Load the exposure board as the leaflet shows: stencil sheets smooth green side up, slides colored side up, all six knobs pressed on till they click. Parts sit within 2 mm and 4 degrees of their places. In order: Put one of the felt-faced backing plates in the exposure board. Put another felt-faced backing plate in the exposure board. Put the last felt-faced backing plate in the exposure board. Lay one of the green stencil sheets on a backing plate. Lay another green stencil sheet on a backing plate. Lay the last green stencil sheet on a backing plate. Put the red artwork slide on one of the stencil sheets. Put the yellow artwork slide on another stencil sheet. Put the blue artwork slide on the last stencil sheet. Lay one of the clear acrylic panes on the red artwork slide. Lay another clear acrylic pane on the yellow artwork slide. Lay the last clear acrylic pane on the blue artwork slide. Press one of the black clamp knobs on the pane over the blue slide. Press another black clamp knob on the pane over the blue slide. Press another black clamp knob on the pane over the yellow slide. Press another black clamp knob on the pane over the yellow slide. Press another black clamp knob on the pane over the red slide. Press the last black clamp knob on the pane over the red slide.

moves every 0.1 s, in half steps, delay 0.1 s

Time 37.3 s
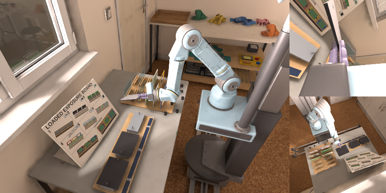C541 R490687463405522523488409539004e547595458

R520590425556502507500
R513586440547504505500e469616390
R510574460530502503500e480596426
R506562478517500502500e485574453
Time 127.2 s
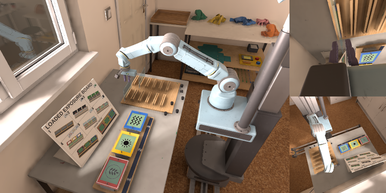C541 R466695526500600500595500469018e534612493

hold
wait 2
R500504500
R500508500
R502518501
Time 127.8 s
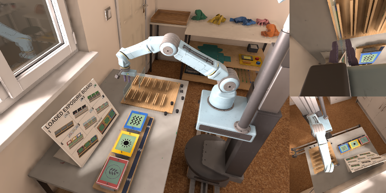C541 R466696526500600500595500469018e533612493

R502524501
R500528500
R501528498
R503520499
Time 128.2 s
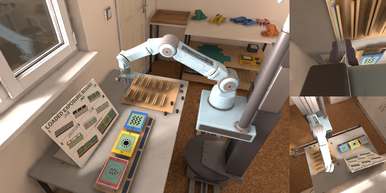C541 R467702526500600500595500469018e532615493

R503512499
hold
hold
hold
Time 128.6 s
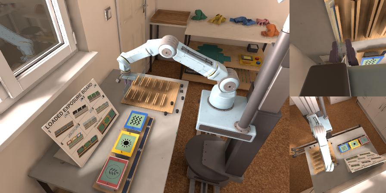C541 R467704526500600500595500469018e532615493

R502500501500500500482
hold
hold
hold
hold
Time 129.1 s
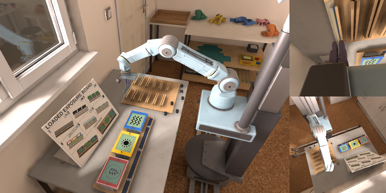C541 R467704526500600500595500469003e532615493

hold
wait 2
R500494500
R500482500
R500456500
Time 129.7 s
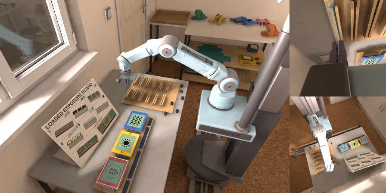C541 R467703526500600500595500469003e532615493

R498424499
R501400494506494496500
R504390482516486494500
R507402463527478491500
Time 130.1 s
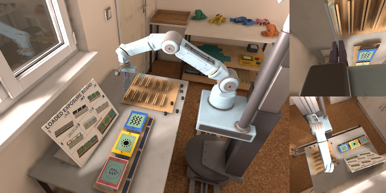C541 R467686525502600503596499472003e536608492

R512426443536468486500
R513458426544462483500
R515478414547458481500
R516492408547456481500
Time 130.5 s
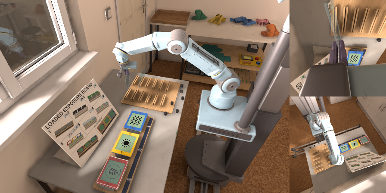C541 R470672512507595531600494496003e540600475

R516496408548454479500
R515494405546452478500
R514496402546452478500
R514496402544452477500
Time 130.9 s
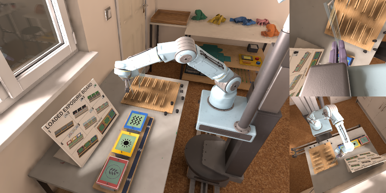C541 R473670492504578563593475525003e545599451

R512496401544452477500e534516407
R511494403544452477500
R511494403542452478500
R512496401540450477500
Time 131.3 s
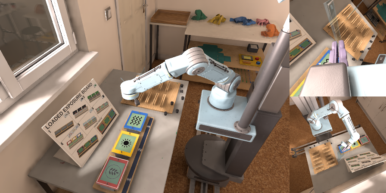C541 R476669469485551585571445545003e555603426

R510496401540450477500
R509496398537448478500
R508498400536448480500
R509510398536446480500
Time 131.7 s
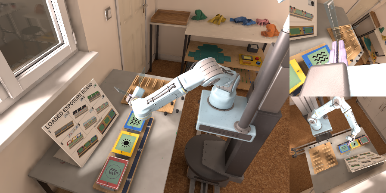C541 R477668449462533586544425549003e563606415

R508528395536446480500
R509550393536446482500
R509570393535444483500
R508584400535444483500
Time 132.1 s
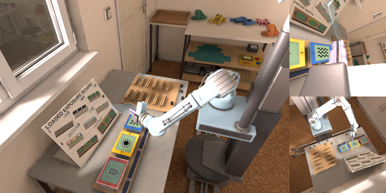C541 R479678424429518568510407535003e576615399

R506588414534444485500
R505592434531446486500
R503592457527454491500
R500584478520466494500
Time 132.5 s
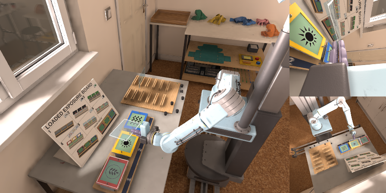C541 R480698409409513540491401512003e582630388

R500572491513478495500
R500552500505488498500
R499526502
R500512500500500500500
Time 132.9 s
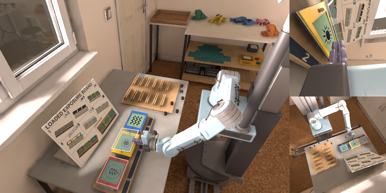C541 R480709407406513530488401505003e581639386

hold
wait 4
R499500502
R499502502
R500506500501500503500
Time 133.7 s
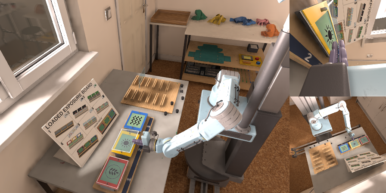C541 R480710407406513531488401505003e581641386

R498510499
R498514499
R500514500
R500510500
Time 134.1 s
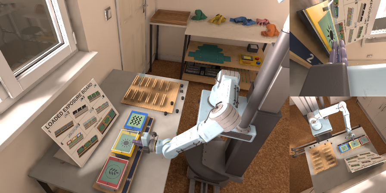C541 R480712408406512531489401504003e580643385

R500504500
hold
hold
hold
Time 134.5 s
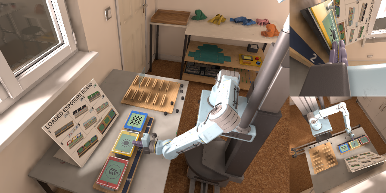C541 R480713407406512531489401504003e580644385

R499500502500500500512
hold
hold
hold
hold
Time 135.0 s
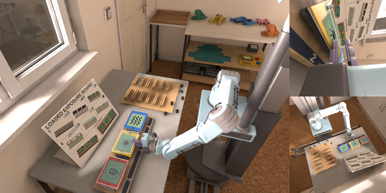C541 R480713408406512531489401504018e580644385

hold
R501500498
R504500497
R511500496
R523500493
R531498491
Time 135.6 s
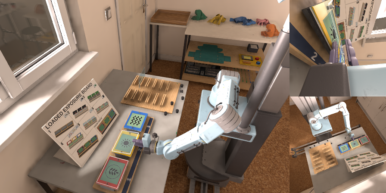C541 R482713407406512531489401504018e582644385

R534496490
R529480496497506501500
R516452508492514503500
R505422531484524506500
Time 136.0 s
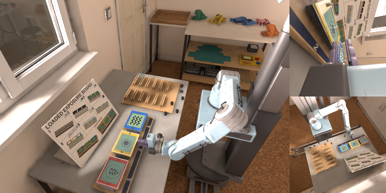C541 R488708406407512535490401508018e586638384

R502400561476538508500
R502398592471550510500
R504412615467554513500
R505438629465556517500
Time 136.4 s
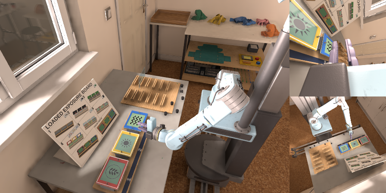C541 R489688424422515561504404529018e582618394

R504470635464558518500
R504494635464558518500
R506502636463558518500
R506504630464556520500
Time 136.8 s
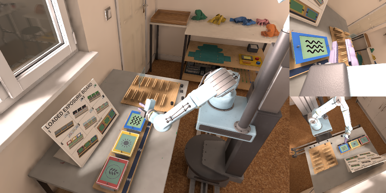C541 R490684454451526583533418546018e570609407

R505506627464554520500
R505506629461554521500
R506504630460552523500
R506506625461550521500
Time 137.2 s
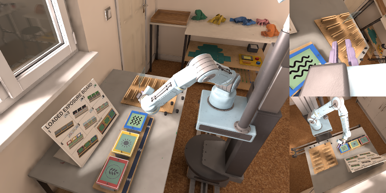C541 R492685481480545587565440546018e557602425

R505506622461550521500
R504506626457550524500
R504504622457548524500
R503504619456546521500e479478621
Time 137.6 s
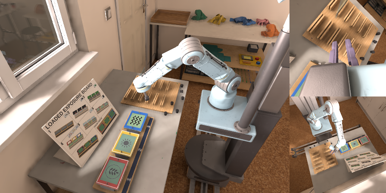C541 R493687508501569573589466532018e549595451

R501504618456546521500e481490609
R501504618454546522500e483498605
R501504618454546522500e483506609
R500504620452546521500e483516614
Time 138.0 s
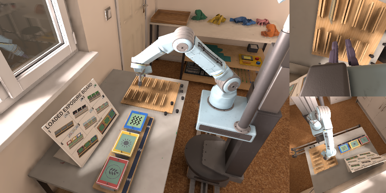C541 R493688534508590544599489505018e545595474

R498504615453544519500e481528613
R497506607454540518500e486536613
R498510592459534516500e494538613
R498518568468526511500
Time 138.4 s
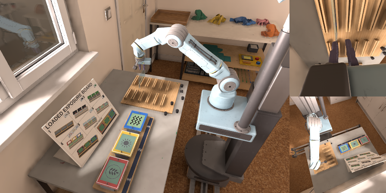C541 R493689557503599510597499476018e542602499

R498532541480516506500
R499534520489508504500
R501526507
R500512500
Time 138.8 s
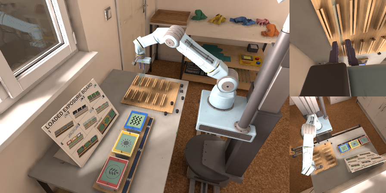C541 R493694563500600499595500468018e541607508

R499506497
hold
hold
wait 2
R500504500
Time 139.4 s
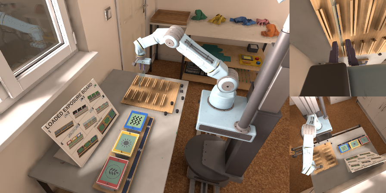C541 R493695563500600499595500469018e541608508

R500508500
R502518501
R503526499
R503530499
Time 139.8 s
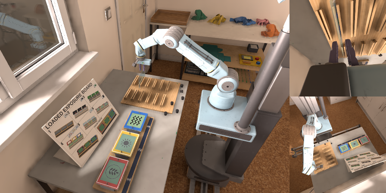C541 R493698563500600500595500469018e540608509

R501528498
R503520499
R503512499
hold
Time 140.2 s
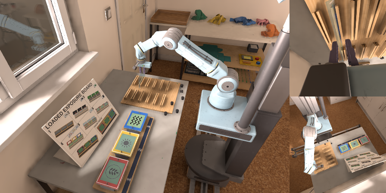C541 R494704563500600500595500469018e539611509

hold
hold
R500500500500500500482
hold
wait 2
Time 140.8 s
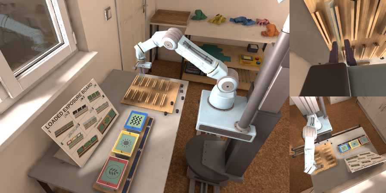C541 R494704563500600500595500469010e539611509

hold
hold
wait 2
R500494500500498500500
R500484500502496501500
